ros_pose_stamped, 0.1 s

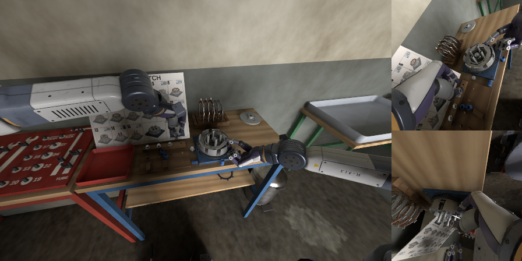R 492 -208 897, 71 70 10, -1 16 -99, 8, tips 15 27 125, 16 54 126, 6 45 63, -10 43 56, -22 42 51. L 511 -18 978, 0 0 -100, -75 67 0, 4, tips 15 -33 125, 16 -60 125, 7 -44 75, -10 -40 66, -21 -39 60. Base. Camera 133 -15 1306, 75 -13 -65, -18 -98 0
right_pose: {position: {x: 0.4919, y: -0.2078, z: 0.8969}, orientation: {x: -0.601, y: 0.296, z: -0.247, w: 0.700}}
right_gripper: {position: 0.0079}
right_thumb: {thumb_x: 0.0155, thumb_y: 0.0266, thumb_z: 0.1252}
right_index: {index_x: 0.0162, index_y: 0.0540, index_z: 0.1263}
right_middle: {middle_x: 0.0062, middle_y: 0.0451, middle_z: 0.0628}
right_ring: {ring_x: -0.0101, ring_y: 0.0427, ring_z: 0.0557}
right_little: {little_x: -0.0215, little_y: 0.0423, little_z: 0.0509}
left_pose: {position: {x: 0.5107, y: -0.0176, z: 0.9777}, orientation: {x: -0.408, y: 0.913, z: -0.001, w: 0.000}}
left_gripper: {position: 0.0035}
left_thumb: {thumb_x: 0.0153, thumb_y: -0.0332, thumb_z: 0.1247}
left_index: {index_x: 0.0157, index_y: -0.0598, index_z: 0.1255}
left_middle: {middle_x: 0.0066, middle_y: -0.0436, middle_z: 0.0748}
left_ring: {ring_x: -0.0100, ring_y: -0.0399, ring_z: 0.0665}
left_little: {little_x: -0.0214, little_y: -0.0391, little_z: 0.0596}
base: {forward: 0.0000, left: 0.0000, turn_left: 0.000}

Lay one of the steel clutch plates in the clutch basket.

right_pose: {position: {x: 0.4887, y: -0.2109, z: 0.8969}, orientation: {x: -0.601, y: 0.295, z: -0.247, w: 0.701}}
right_gripper: {position: 0.0072}
right_thumb: {thumb_x: 0.0162, thumb_y: 0.0261, thumb_z: 0.1250}
right_index: {index_x: 0.0166, index_y: 0.0522, index_z: 0.1260}
right_middle: {middle_x: 0.0062, middle_y: 0.0452, middle_z: 0.0627}
right_ring: {ring_x: -0.0105, ring_y: 0.0421, ring_z: 0.0562}
right_little: {little_x: -0.0216, little_y: 0.0422, little_z: 0.0511}
left_pose: {position: {x: 0.5107, y: -0.0177, z: 0.9776}, orientation: {x: -0.408, y: 0.913, z: -0.001, w: 0.000}}
left_gripper: {position: 0.0034}
left_thumb: {thumb_x: 0.0154, thumb_y: -0.0329, thumb_z: 0.1247}
left_index: {index_x: 0.0156, index_y: -0.0602, index_z: 0.1256}
left_ring: {ring_x: -0.0100, ring_y: -0.0399, ring_z: 0.0666}
left_little: {little_x: -0.0210, little_y: -0.0392, little_z: 0.0603}
